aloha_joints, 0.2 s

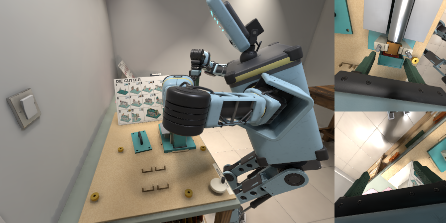R joints 108 46 -57 127 -79 115 -98, 383 -202 1041, 0 0 -100, 0 100 0, 110. L joints 138 55 -109 134 98 -81 -164, 369 218 956, 0 0 -100, -87 -49 0, 70. Torso joints 407. Base. Camera 188 816 1359, 33 -84 -43, -93 -36 -3
[2.412, 0.954, -1.898, 2.332, 1.717, -1.408, -2.866, 0.64, 1.876, 0.794, -0.995, 2.211, -1.376, 2.004, -1.714, 1.00, 0.407, 0.000, 0.000, 0.000]

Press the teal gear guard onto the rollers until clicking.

[2.411, 0.954, -1.898, 2.332, 1.718, -1.408, -2.865, 0.68, 1.876, 0.794, -0.995, 2.211, -1.376, 2.003, -1.714, 1.00, 0.407, 0.000, 0.000, 0.000]
